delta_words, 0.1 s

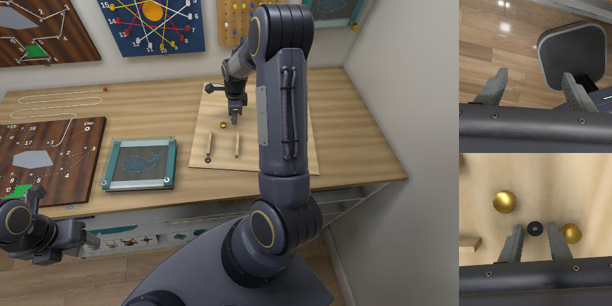R 18 668 576, 0 100 0, -4 0 100, 32. L -361 569 88, 0 100 0, 96 0 27, 72. Base. Head -36 58. Camera 691, 0 85 53, 100 0 0

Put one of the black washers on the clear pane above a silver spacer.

R down 1 tipaway 0 close 3 B500500500 E500500
